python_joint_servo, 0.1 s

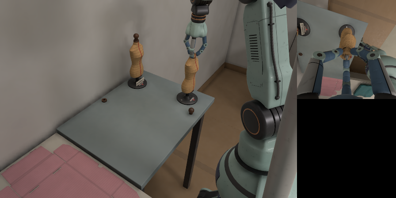R joints 46 12 98 7 64 153, 323 -326 1081, 1 0 -100, -93 37 -1, 24, tips 0 -18 146, 17 10 146, -19 11 146. Torso joints 261. Base. Camera 37 634 1576, 37 -70 -61, -88 -48 1
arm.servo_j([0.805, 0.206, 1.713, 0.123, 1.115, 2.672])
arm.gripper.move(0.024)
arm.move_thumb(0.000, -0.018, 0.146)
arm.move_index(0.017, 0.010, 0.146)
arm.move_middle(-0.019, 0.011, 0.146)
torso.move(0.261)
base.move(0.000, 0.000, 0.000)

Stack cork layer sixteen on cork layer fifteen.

arm.servo_j([0.804, 0.209, 1.721, 0.124, 1.102, 2.671])
arm.gripper.move(0.009)
arm.move_thumb(0.000, -0.011, 0.143)
arm.move_index(0.006, 0.004, 0.141)
arm.move_middle(-0.008, 0.005, 0.141)
